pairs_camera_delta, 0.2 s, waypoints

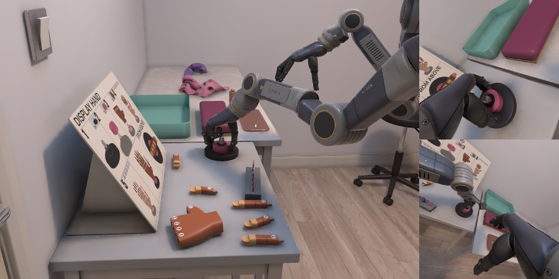R 277 -175 1160, -12 91 39, -98 -18 13, 96, tips 15 -12 123, 21 106 124, 4 106 125, -13 107 122, -28 104 102. L 37 17 1165, -1 92 38, 89 18 -41, 55, tips 15 -11 124, 24 -80 125, 7 -80 125, -10 -42 56, -22 -42 51. Base. Camera 494, 0 -92 -38

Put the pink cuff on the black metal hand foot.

R: position x=-7 y=-13 z=+14 rotation rx=+0.6 ry=-6.1 rz=+1.7 | L: position x=-2 y=-12 z=-10 rotation rx=+0.0 ry=+0.2 rz=-0.4 grip=+22 thumb thumb_x=+0 thumb_y=+14 thumb_z=+0 index index_x=+0 index_y=-15 index_z=+0 middle middle_x=+0 middle_y=-16 middle_z=+0 ring ring_x=+0 ring_y=+3 ring_z=+3 little little_x=+0 little_y=+0 little_z=+3 | base forward=+0 left=+0 turn_left=+0.0
